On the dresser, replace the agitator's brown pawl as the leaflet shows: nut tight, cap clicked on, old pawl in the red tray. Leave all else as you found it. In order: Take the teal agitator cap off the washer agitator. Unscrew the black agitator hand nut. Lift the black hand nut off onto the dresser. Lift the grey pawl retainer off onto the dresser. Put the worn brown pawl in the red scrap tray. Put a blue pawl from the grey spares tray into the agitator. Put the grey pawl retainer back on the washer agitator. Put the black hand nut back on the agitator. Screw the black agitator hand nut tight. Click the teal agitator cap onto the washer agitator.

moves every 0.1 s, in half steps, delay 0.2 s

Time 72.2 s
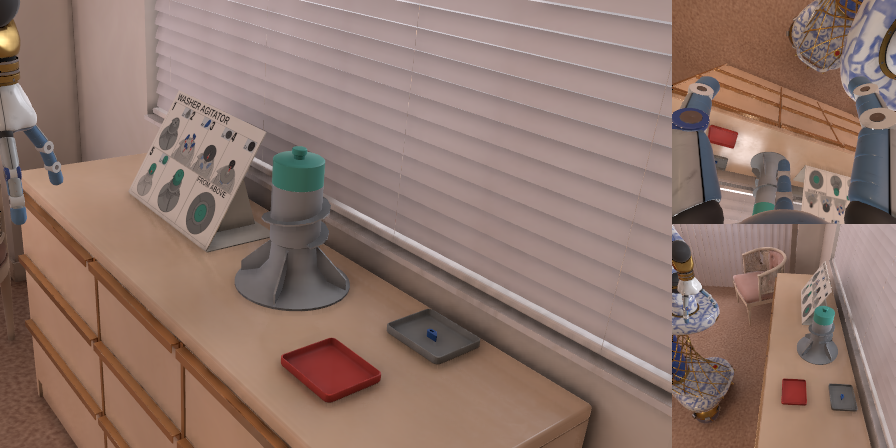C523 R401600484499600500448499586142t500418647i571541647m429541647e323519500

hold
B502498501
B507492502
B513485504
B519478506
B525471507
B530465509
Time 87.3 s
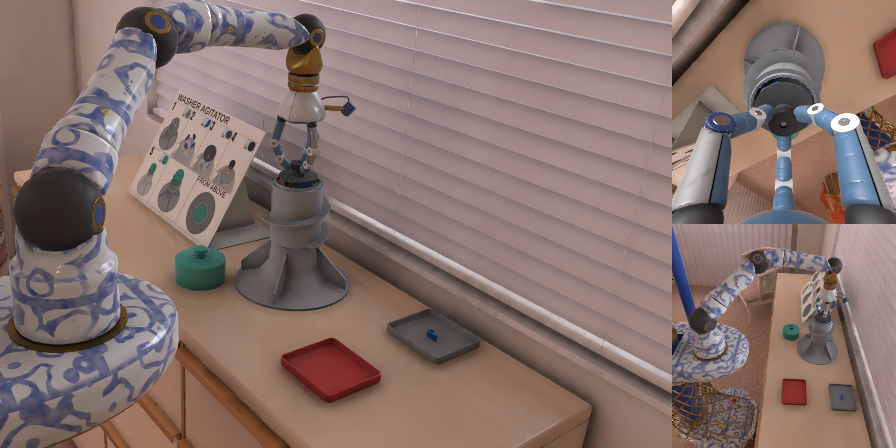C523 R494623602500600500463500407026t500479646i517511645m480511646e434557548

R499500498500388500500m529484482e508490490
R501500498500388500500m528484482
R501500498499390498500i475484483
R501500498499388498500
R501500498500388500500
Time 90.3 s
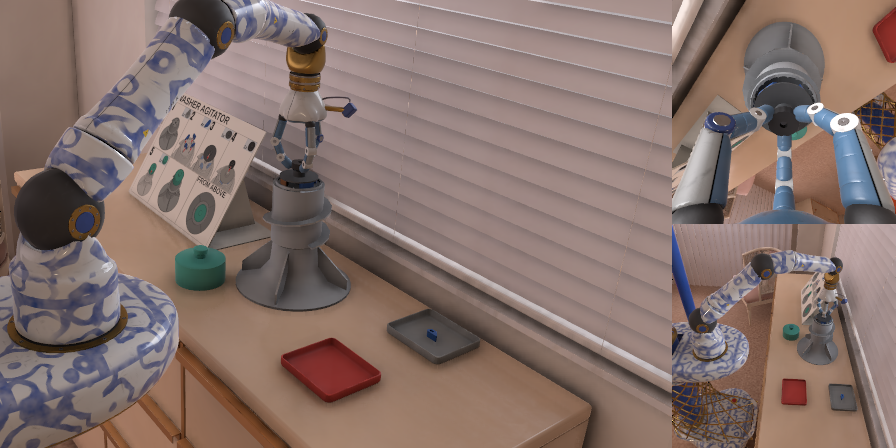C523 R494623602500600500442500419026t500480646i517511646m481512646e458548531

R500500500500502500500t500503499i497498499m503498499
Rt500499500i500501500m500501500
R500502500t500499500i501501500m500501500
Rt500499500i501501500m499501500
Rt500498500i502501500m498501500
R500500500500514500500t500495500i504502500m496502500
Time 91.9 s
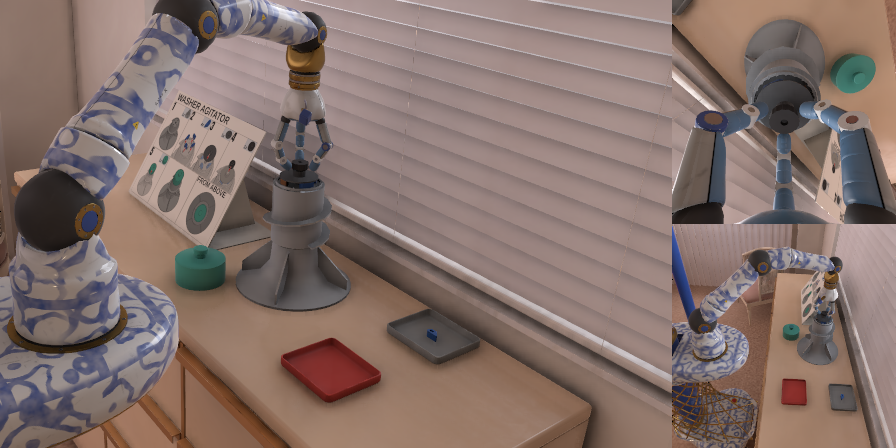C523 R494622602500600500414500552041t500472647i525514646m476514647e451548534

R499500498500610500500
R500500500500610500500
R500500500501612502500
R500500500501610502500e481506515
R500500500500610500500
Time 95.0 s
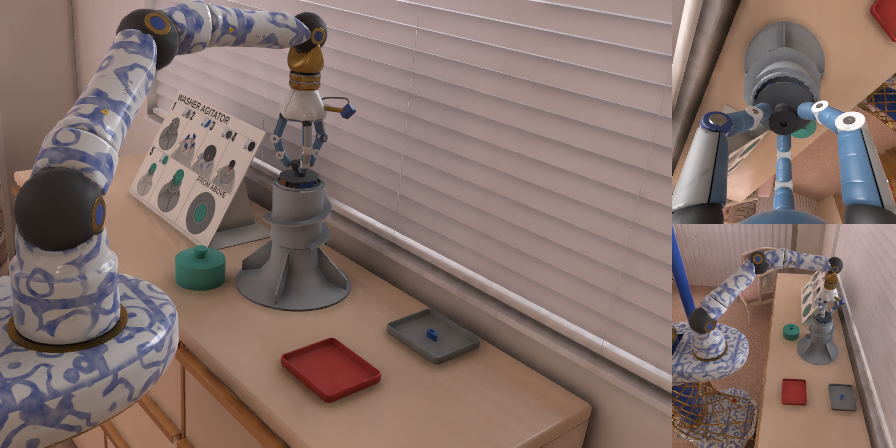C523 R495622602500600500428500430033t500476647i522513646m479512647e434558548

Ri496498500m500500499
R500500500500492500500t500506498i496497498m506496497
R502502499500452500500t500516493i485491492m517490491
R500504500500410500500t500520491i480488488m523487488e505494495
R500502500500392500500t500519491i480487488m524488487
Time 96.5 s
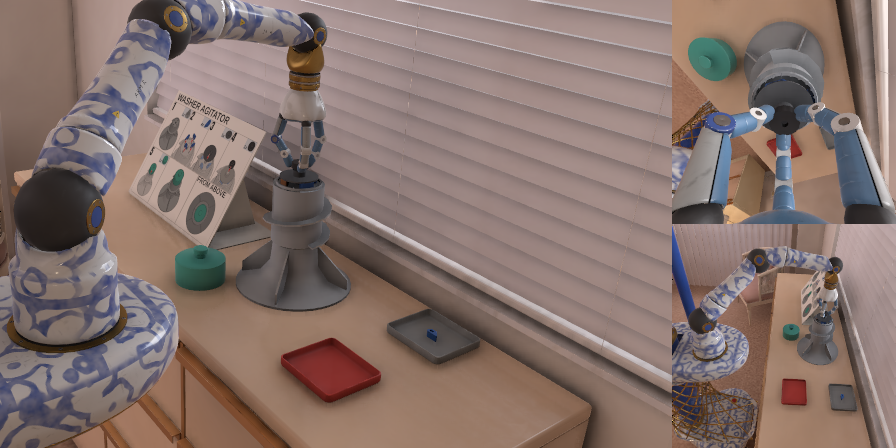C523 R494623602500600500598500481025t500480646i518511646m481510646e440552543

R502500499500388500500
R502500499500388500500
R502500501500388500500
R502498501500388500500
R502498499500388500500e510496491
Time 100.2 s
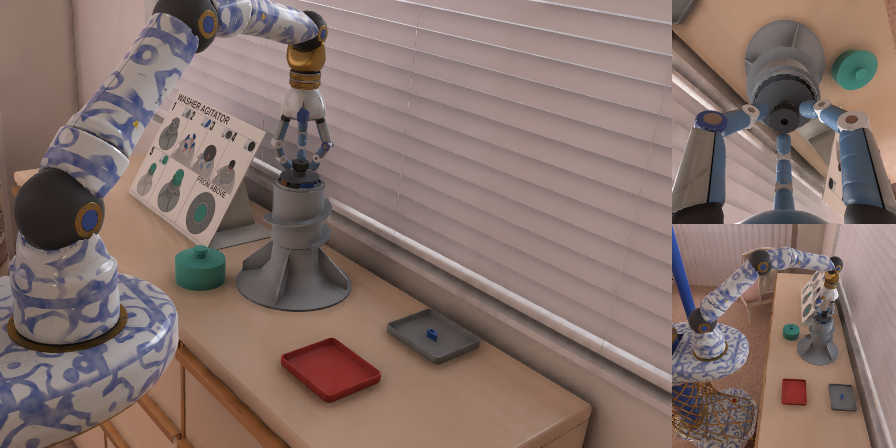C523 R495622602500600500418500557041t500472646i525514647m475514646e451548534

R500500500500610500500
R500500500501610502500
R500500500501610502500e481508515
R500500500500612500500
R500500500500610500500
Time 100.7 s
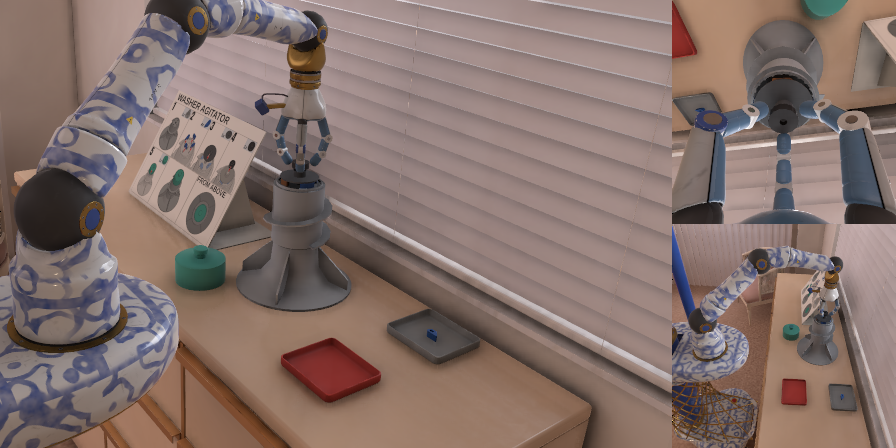C523 R495622602500600500511500599041t500472646i525514647m475514646e448548537

R500500500501610502500
R500500500501610502500
R498500501500610500500
R499500498500610500500
R499500498500612500500
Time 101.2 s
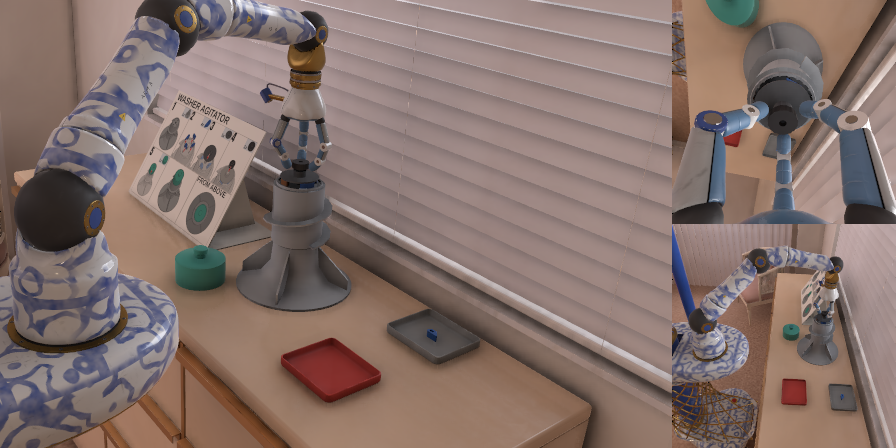C523 R495622602500600500592500538041t500472646i525514647m475514646e443550540

R500498500500612500500e483510513
R500500500500612500500
R500500500500612500500
R500500500500612500500
R500500500500612500500
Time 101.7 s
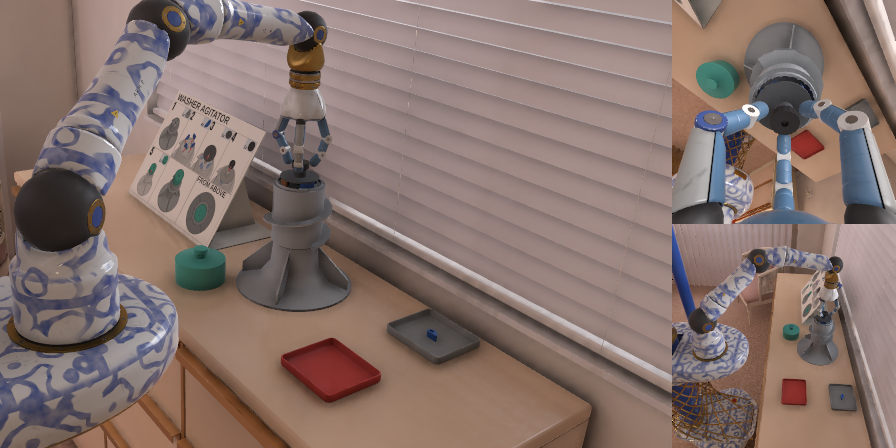C523 R495622602500600500578500437041t500472646i525514647m475514646e439553543

R500500500502610499500e483512513
R499500498502610499500
R499500498500610500500
R500500500501610502500
R500500500501602502500
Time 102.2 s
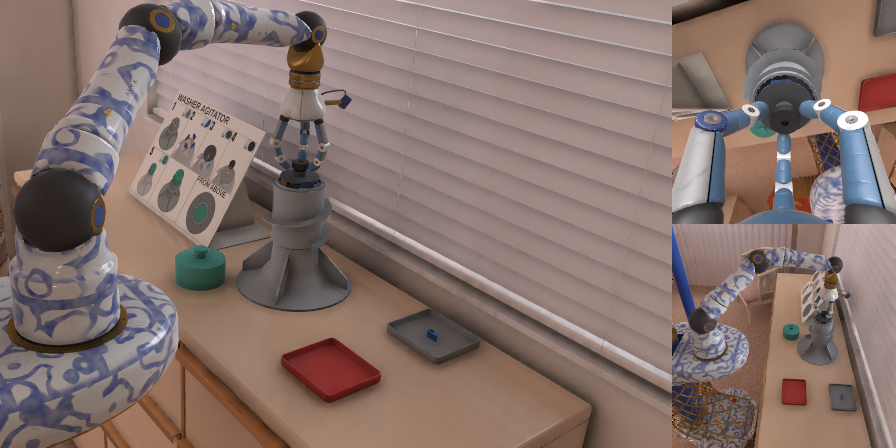C523 R495622602500600500481500402041t500472646i525514647m475514646e435556546

R500500500498564501500
hold
R500500500500502500500
hold
Rt500502500i497499500m502499500
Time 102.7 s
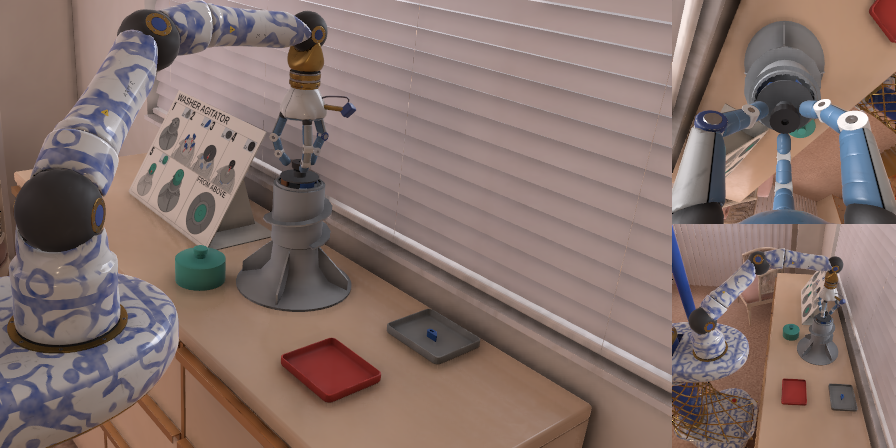C523 R495622602500600500429500430041t500472646i525514647m475514646e434558548

R501500498500500500500t500505500i495498500m504498500
R501500498500502500500
R501500498t500505500i495497500m504498500
Rt500500501i496497500m504498500
Rt500499500i495497500m504498500
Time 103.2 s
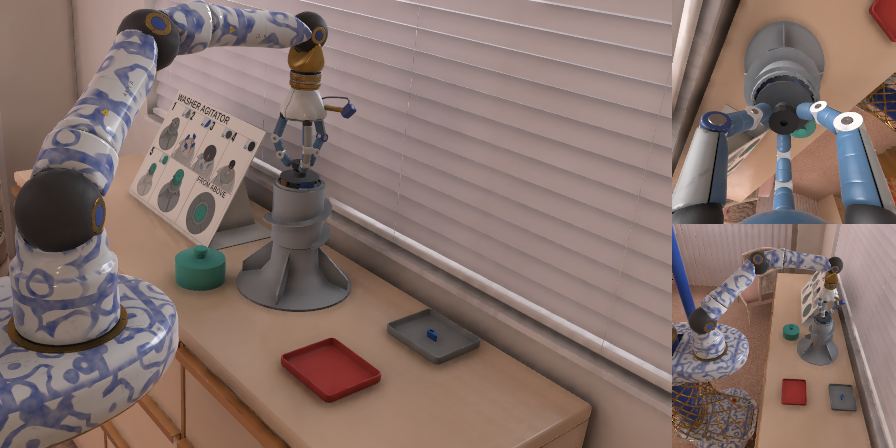C523 R495622602500600500428500431033t500476647i521512647m478512646e434558548

Rt500502499i498499499m501500500
Rt500512496i488493494m511494495
R500500500500492500500t500520491i478487486m522488487
R500502500500452500500t500525487i472484480m528484481
R500502500500410500500i473484481e503494495
R500502500500392500500t500523488
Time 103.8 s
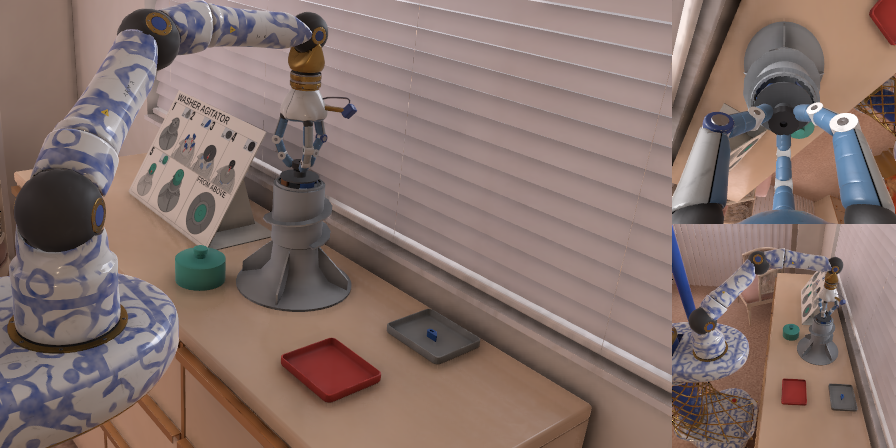C523 R495622602500600500434500425026t500478646i517510646m481511646e434558548

R498500499500388500500i473485482
R499500498500388500500t500522489
R499500498500390500500
R499500498500388500500
R499500498500388500500
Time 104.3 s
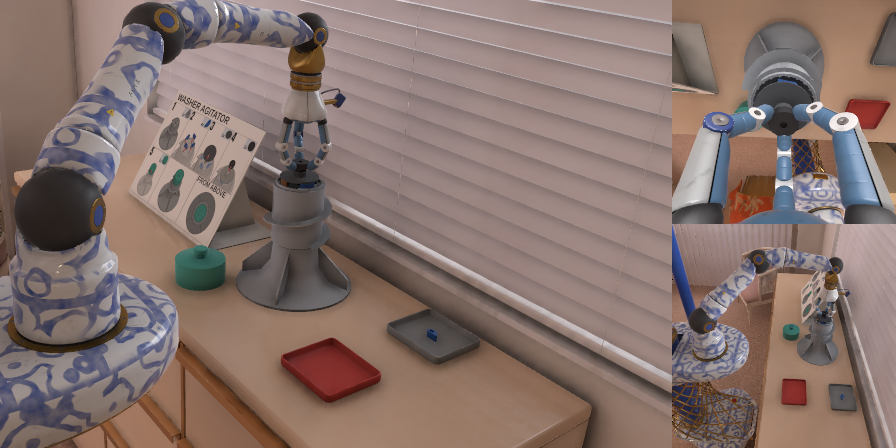C523 R495622602500600500530500405026t500479646i518509646m482511645e437555546

R499500498500388500500
R499500498500388500500i472487483m526483483e508492490
R501500498500388500500
R501500498499388498500
R501500498500388500500
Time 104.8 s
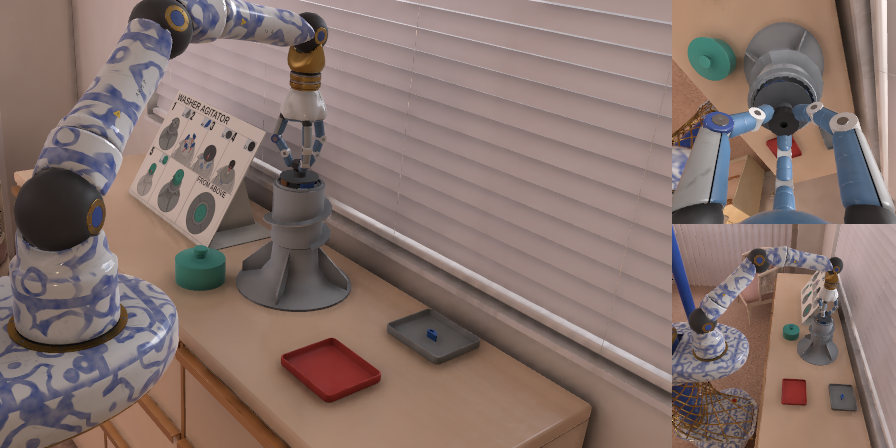C523 R495622602500600500598500482026t500479646i518509646m482511645e440552542

R501500498500388500500
R503500497500390500500
R503498497500390500500
R504498499500388500500
R504500499499388498500
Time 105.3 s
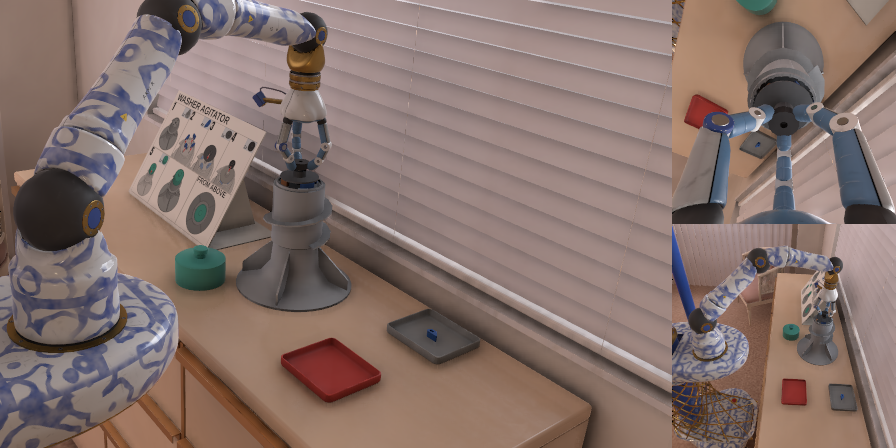C523 R494622602500600500563500578026t500479646i517510646m481511646e444550539

R502498499501388498500e510494491
R502498499500390500500
R502498499500390500500
R502498499500388500500
R500498500499388498500
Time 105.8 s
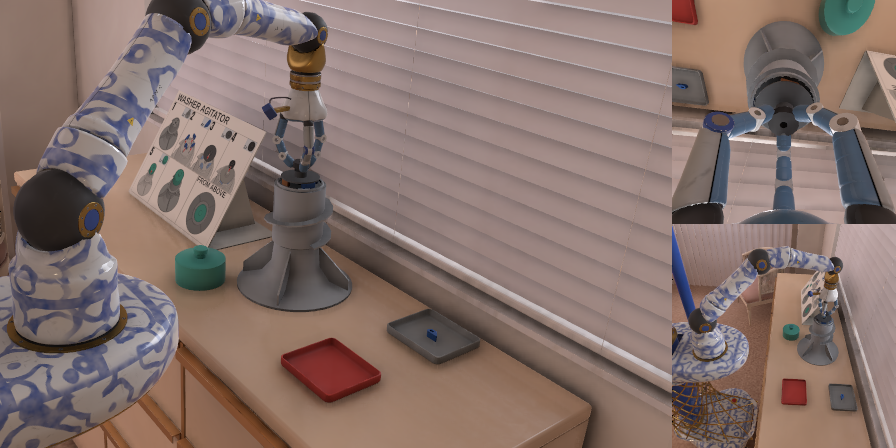C523 R495622602500600500462500592026t500479646i517510646m481511646e448548536

R501498502499388498500
R501498502500390500500
R500498500500390500500
R498496501500388500500e511498493
R498496501500388500500
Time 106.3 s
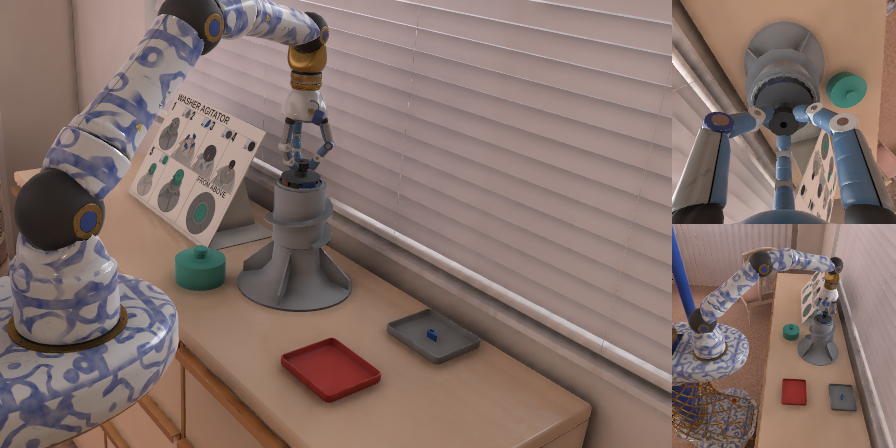C523 R495622602500600500401500510026t500479646i517510646m481511646e453548533

R500494500500390500500
R499492498500398500500
R499494498502436499500i473487483m527483482
R500496500502478499500
hold
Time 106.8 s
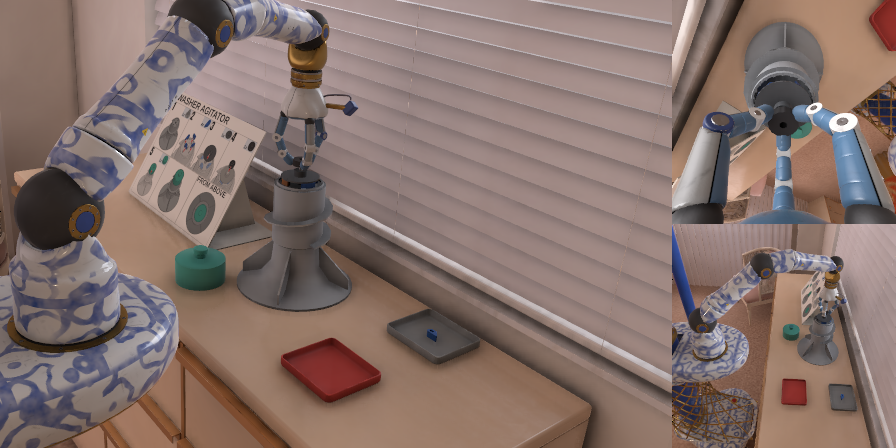C523 R495621602500600500438500422026t500479646i517510646m481511646e457548531

hold
R499498498
hold
R500496500
R500482500
R496466493500506500500
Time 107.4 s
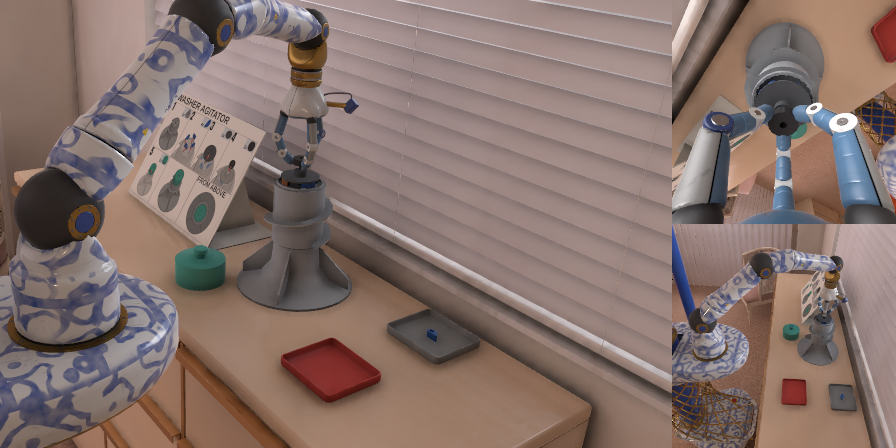C523 R495621602500600501441501419026t500479646i517510646m481510646e458547530

R478456465498536501500
R461458432498568501500
R455466405500582500500
R461482388501584502500
R479516386499584502500
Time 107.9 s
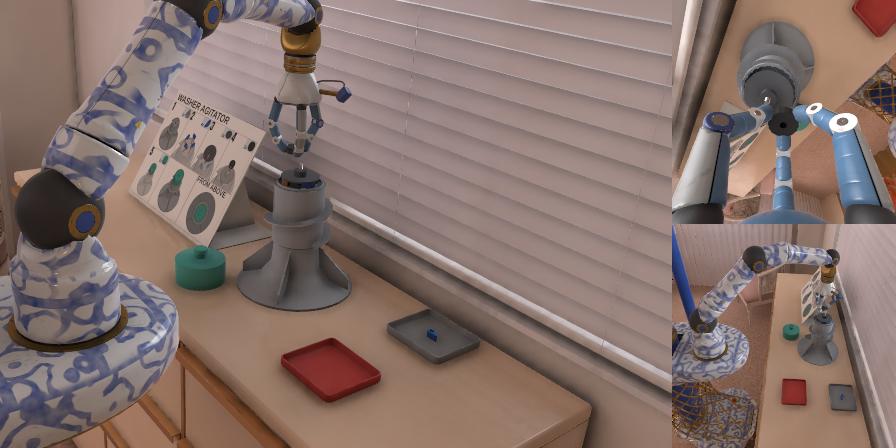C523 R490612594500600500421500438026t500479646i517510646m481511646e452539523

R496552393499584502500
R509582412499584502500
R518602431499586502500e501502504
R524614450498586501500m528483481
R527618463498584501500
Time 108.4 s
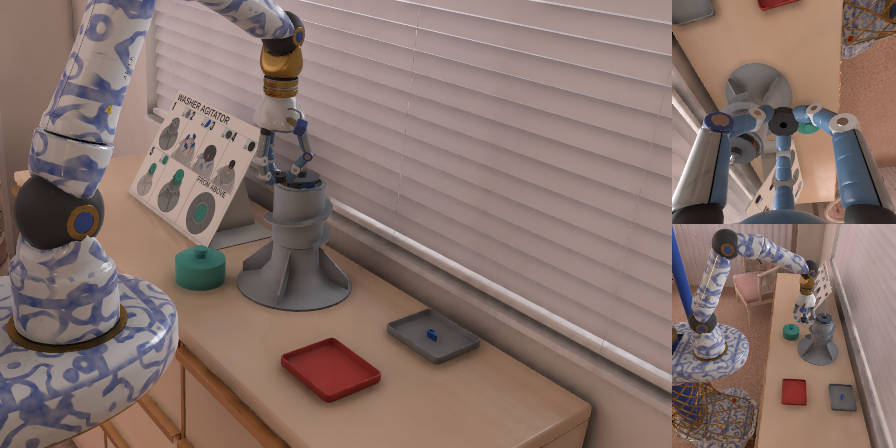C523 R486621566500600501401500514026t500479646i517510646m481511646e441526505

R530618475500582500500
R531622483500584500500
R528624488500584500500
R528620495502582499500
R526608497501584498500
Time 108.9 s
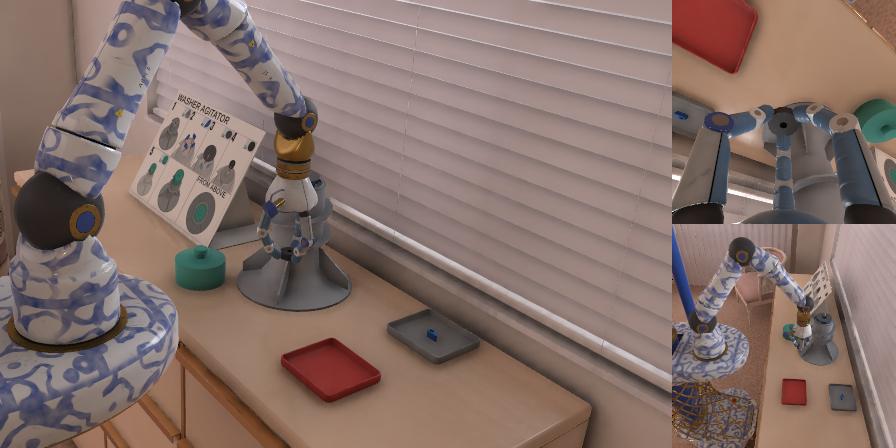C523 R493654556499600500443500582026t500479646i517510646m481511646e450534517

R521592500499578498500e524564556
R511566503502546499500e517548539
R502546501502514499500e515530519
R500530500
R501522502
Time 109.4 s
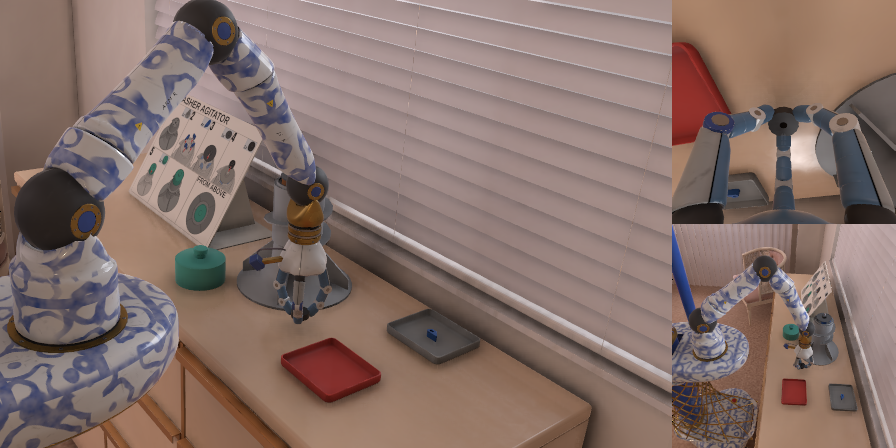C523 R499681555499600499509501600025t500479646i517510646m481511646e460551532

R501512502
hold
hold
hold
R500500500500502500500t500511495i486493493m515491492
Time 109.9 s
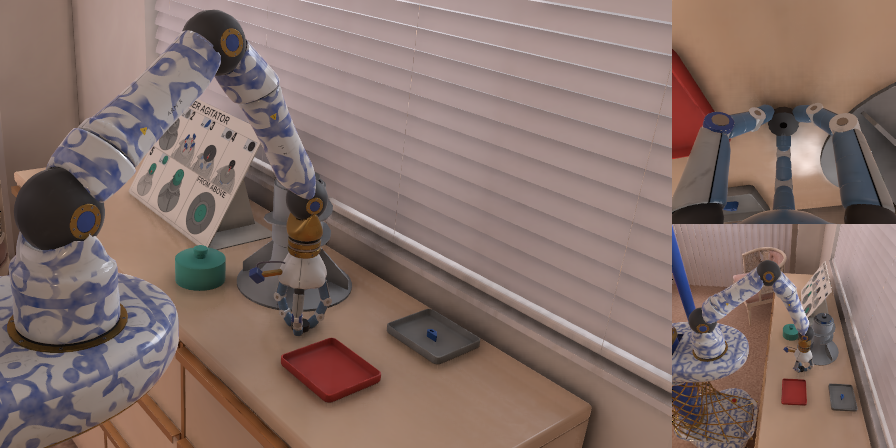C523 R499686555500600500509500600025t500479646i517510646m481511646e462554533

R500498500t500500501i499500500m501500500
R500498500500502500500t500499500i501500500m499500500
Rt500499500i501501500m499500500
Rt500498499i501501499m499500499
R500496500t500498499i502501499m498501499
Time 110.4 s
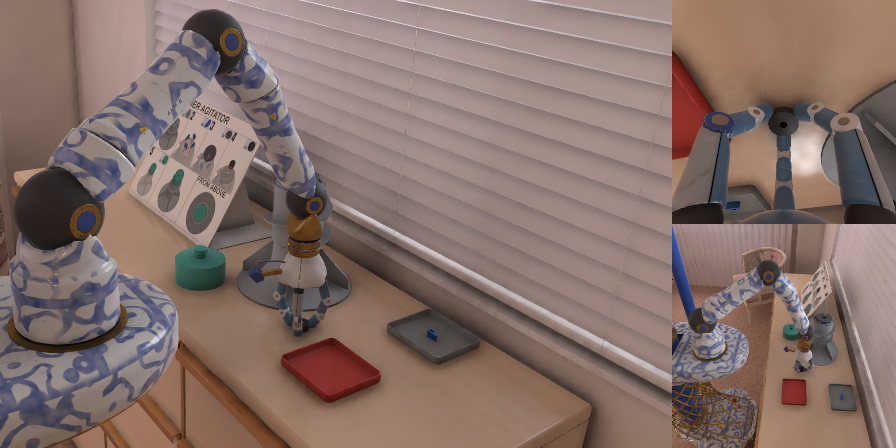C523 R499686555500600500510500599030t500477647i519511646m479512646e462554533

R500474500t500493500i508504500m494504500
R498448499500504500500i507504501
R489428499500532500500m497502501
R481414499500560500500
R476400503500572500500i501501500
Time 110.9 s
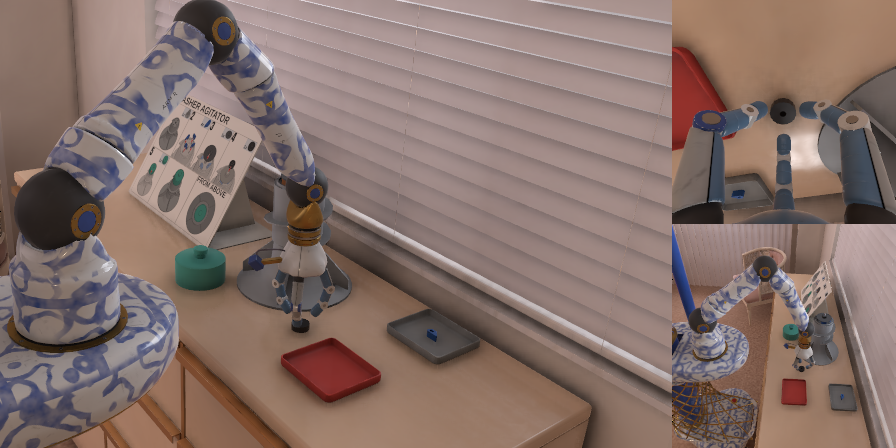C523 R499678555500600500515500599043t500470646i525514646m474515646e459550532

R472388505499576502500
R474384509499576502500
R472384512499576502500
R472386518498576501500e436468470
R474386526498576501500e441476475
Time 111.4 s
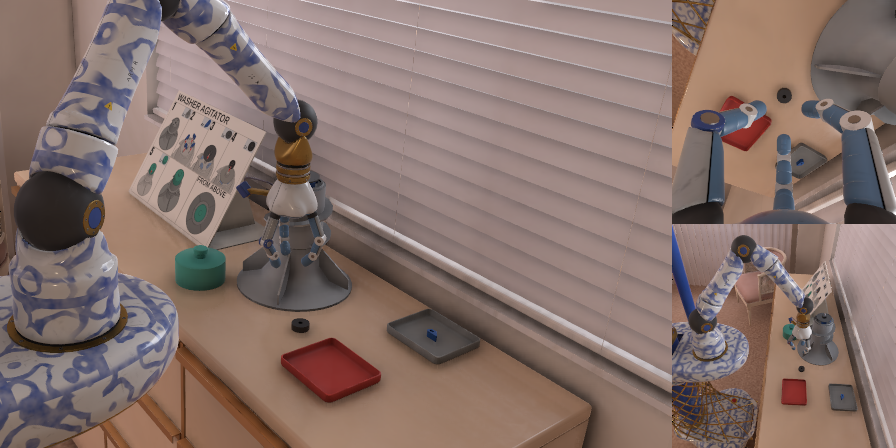C523 R492649557500600501575500567045t500469646i526516646m473515647e440535525

R475390538499574502500e455484481
R478398548501574502500e467492494
R483408567498576501500
R490424584498576501500
R505452600501576502500
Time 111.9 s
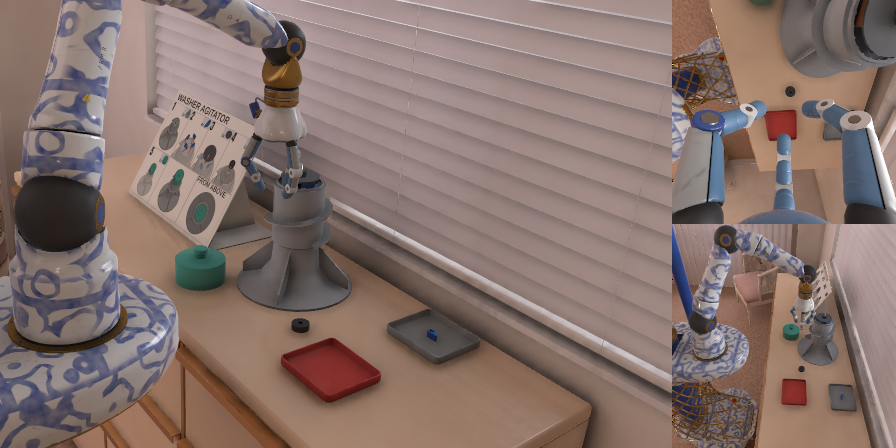C523 R485619567500600501600500501045t500469646i526516646m473515647e426529518

R520484609501574502500
R534514607500574500500
R541532595500574500500
R536534569502576499500
R526528543504570499500
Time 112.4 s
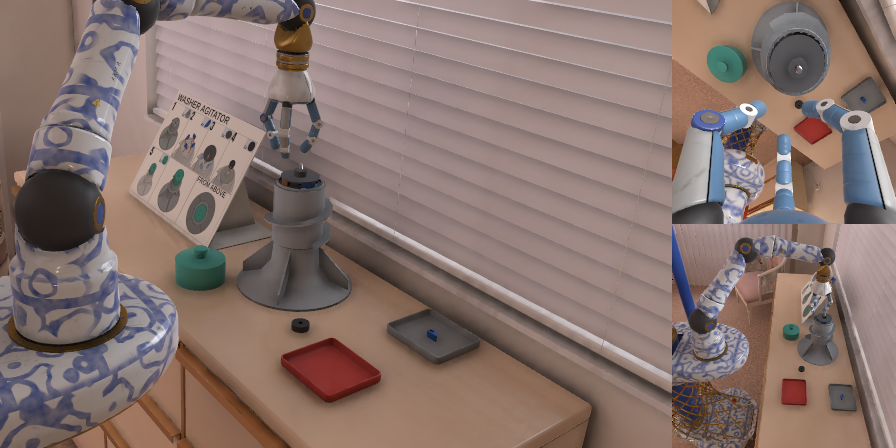C523 R490612594500600499576499435045t500469646i526516646m474515647e429543537

R514522519504544499500
R505520505
R501512502
hold
R500502500
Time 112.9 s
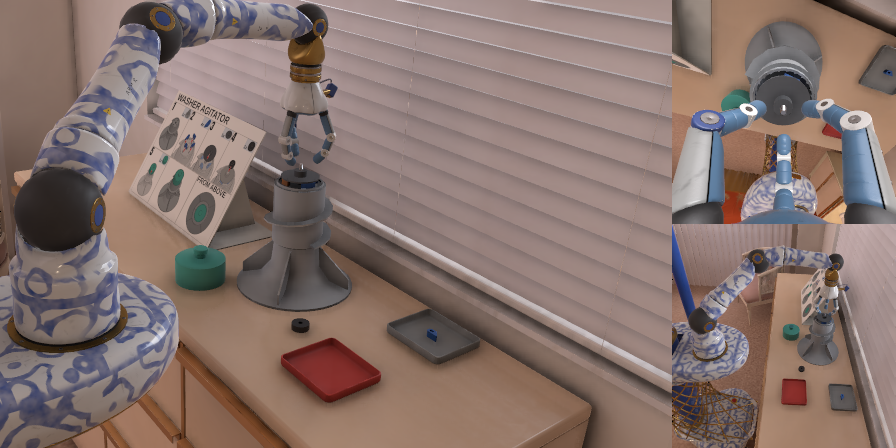C523 R495619602500600500543500410045t500469646i526516646m474515647e436555546

hold
R500502500t500502500i498499500m503499500
R501510502t500504500i496497500m505498500
R501522502t500504500m505497500
R502526501t500504500i496497500m504497500
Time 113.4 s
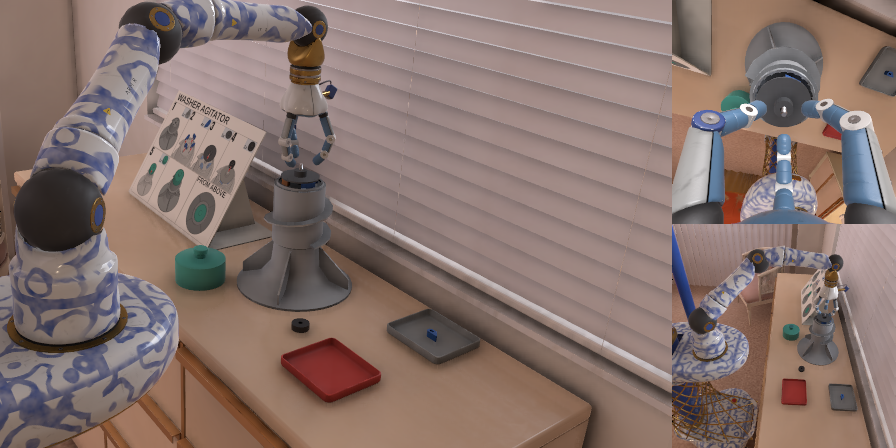C523 R495620602500600500544500410043t500470646i526515646m475515647e436555546

R501524502t500504500i496498500m504497500e496512509
R500518500t500504500i496498500m505497500
R500510500t500504500i496498500m505497500
Rt500504500i496498500m505497500
Rt500504500i496498500m505497500
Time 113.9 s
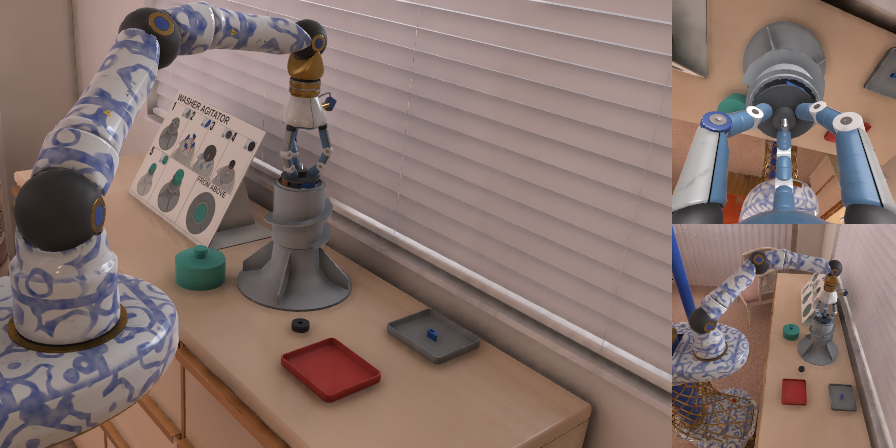C523 R495626602500600500544500410029t500477646i520511646m482510647e435557548

Rt500504500i496498500m505497500
Rt500501500i499500500m502499499
Rt500506497i492495496m509495495
Rt500512494i484491491m516491490
R500502500t500516492i479488487m521488486
R500498500m521488487
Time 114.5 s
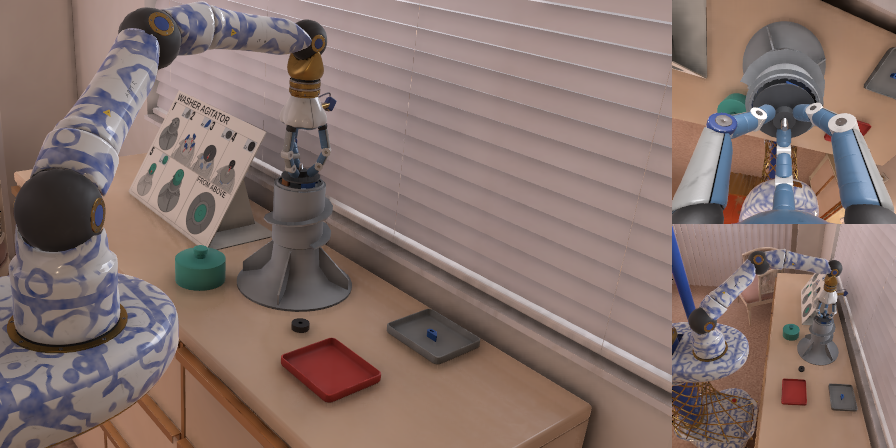C523 R495626602500600500544500410022t500481647i517510647m485508647e435557548

R500488500t500514493i481489489m520489488
R502474499
R502458499
R499450498
R492450488
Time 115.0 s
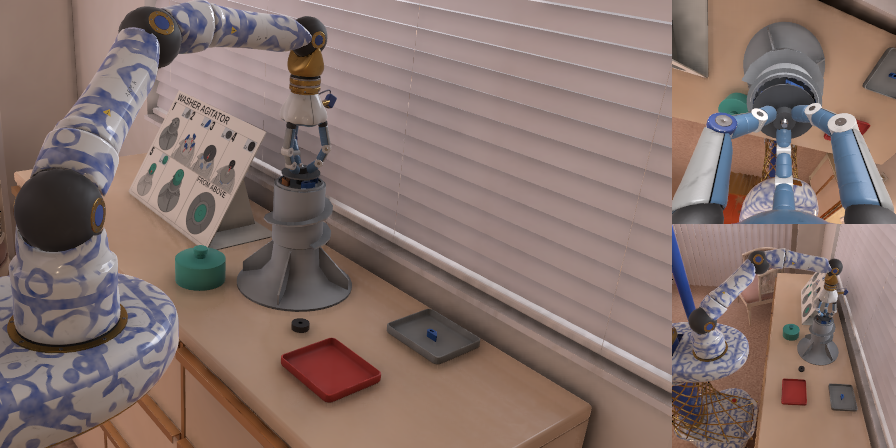C523 R495623602500600500544500410019t500482646i516509646m486508646e435557547

R483456476
R469468457
R464482446
R475492461
hold
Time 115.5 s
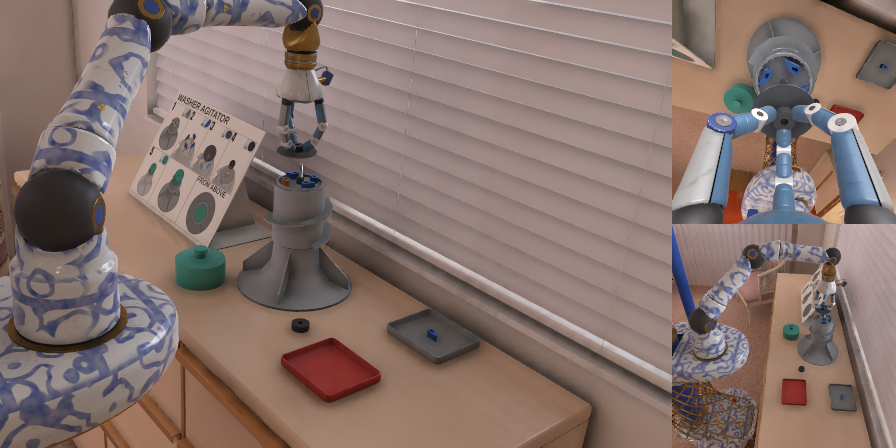C523 R491611597500600501544500410019t500482646i516509646m486508646e431549542

R500502500i480490489
hold
R496500493498498501500
R481508470498488501500e474480482
R464520444500476500500e456460460
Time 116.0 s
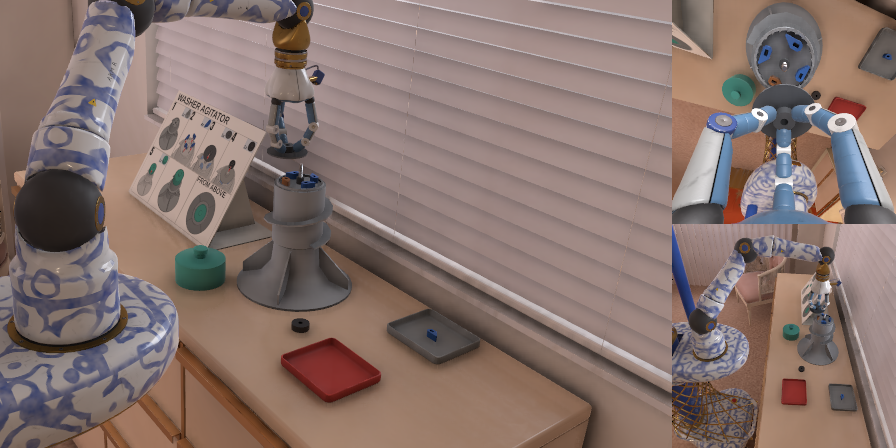C523 R488610592500600500544500410019t500482646i516509646m486508646e427544539

R450542425500470500500e452452445
R447570419500470500500e459456443
R451592428498470501500e474472459
R459606441498468501500e487490483
R469618455498468501500
